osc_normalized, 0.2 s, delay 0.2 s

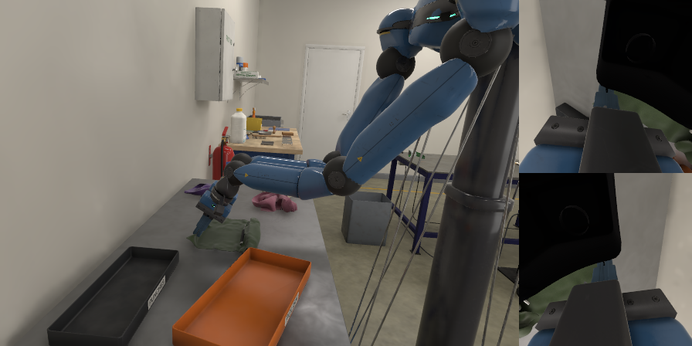R 658 -161 34, 49 -1 -87, 87 -2 49, 2. L 662 -40 35, 50 -1 -87, -87 2 -50, 2. Base. Camera 442 892 469, 4 -97 -24, -100 -6 5

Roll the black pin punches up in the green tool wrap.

[-0.001, 0.000, -0.013, -0.009, -0.004, -0.001, 0.61, 0.002, 0.000, -0.012, 0.000, 0.006, 0.000, 0.61, 0.000, 0.000, 0.000]
